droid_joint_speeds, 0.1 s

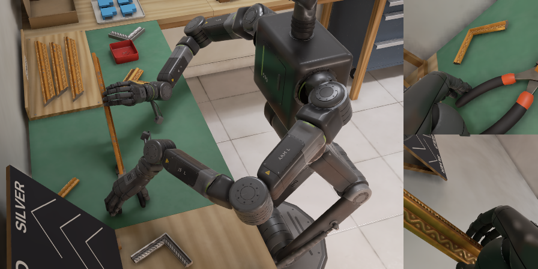R joints 38 55 -67 102 -103 -43 104, 553 -195 168, 100 2 3, -4 74 67, 40, tips 15 19 124, 21 73 125, 4 74 125, -13 73 122, -28 70 109. L joints 68 29 -81 91 35 -71 68, 558 98 14, 0 0 -100, -100 -2 0, 94, tips 15 7 124, 21 -100 126, 4 -104 125, -12 -104 122, -28 -102 104. Torso joints 317. Base. Camera 619 994 1109, -22 -69 -69, -95 31 0

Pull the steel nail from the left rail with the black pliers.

[0.00, 0.00, 0.00, 0.00, 0.00, 0.00, 0.00, 0.74, 0.000, 0.000, 0.000, 0.000, 0.000, 0.000, 0.000, 0.000, 0.000, 0.000, 0.000, 0.000, 0.000, 0.000, 0.000, 0.00, 0.00, 0.00, 0.00, 0.00, 0.00, 0.00, 0.16, 0.000, 0.000, 0.000, -0.002, 0.019, -0.001, 0.000, 0.031, 0.000, 0.000, 0.029, 0.000, 0.000, 0.000, 0.000, 0.000, 0.000, 0.000, 0.00]
